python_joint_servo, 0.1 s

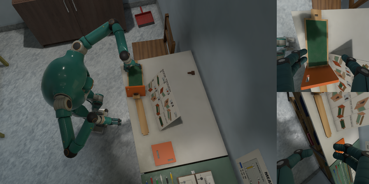R joints 36 72 15 137 77 -97 49, 433 -301 228, 53 15 -83, 84 0 54, 47, tips 0 -32 130, 12 32 130, -12 31 130. L joints 114 66 -79 112 -88 91 78, 492 178 206, 19 13 -97, 97 12 20, 91, tips 0 59 146, 12 -49 147, -12 -50 147. Torso joints 430. Base. Camera 743 -775 1827, -10 42 -90, 99 12 -6
right.servo_j([0.631, 1.258, 0.254, 2.390, 1.338, -1.695, 0.863])
right.gripper.move(0.047)
right.move_thumb(0.000, -0.032, 0.130)
right.move_index(0.012, 0.032, 0.130)
right.move_middle(-0.012, 0.031, 0.130)
left.servo_j([1.997, 1.158, -1.380, 1.960, -1.543, 1.580, 1.369])
left.gripper.move(0.091)
left.move_thumb(0.000, 0.059, 0.146)
left.move_index(0.012, -0.049, 0.147)
left.move_middle(-0.012, -0.050, 0.147)
torso.move(0.430)
base.move(0.000, 0.000, 0.000)

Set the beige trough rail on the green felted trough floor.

right.gripper.move(0.046)
right.move_thumb(0.000, -0.033, 0.130)
right.move_middle(-0.012, 0.031, 0.131)
left.gripper.move(0.082)
left.move_thumb(0.000, 0.050, 0.146)
left.move_index(0.012, -0.048, 0.147)
left.move_middle(-0.012, -0.047, 0.147)
